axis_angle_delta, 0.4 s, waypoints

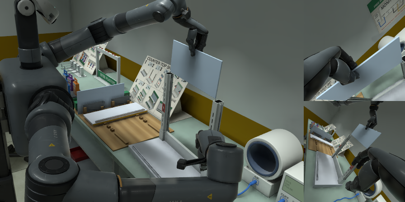R 417 -432 289, 28 41 -87, 48 73 50, 50, tips 17 13 124, 27 80 125, 6 80 125, -16 80 121. L 609 -114 494, 4 1 -100, -100 5 -4, 0, tips 17 -37 123, 24 -53 125, 6 -53 124, -13 -52 121. Base. Camera -79 -957 764, 47 78 -41, 87 -50 5

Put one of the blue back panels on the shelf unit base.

right position: 0.0 0.0 0.0; gripper: 5.0; thumb: 0.0 0.0 0.0; index: 0.0 0.0 0.0; middle: 0.0 0.0 0.0; ring: 0.0 0.0 0.0
left position: 0.0 -0.2 -0.6; rotation: 0.10 -1.00 -0.01 0.4; thumb: 0.5 -3.1 -1.5; index: -0.2 2.4 -1.3; middle: 0.0 0.5 -0.3; ring: 0.0 0.4 -0.2
base: 0.0 0.0 0.0
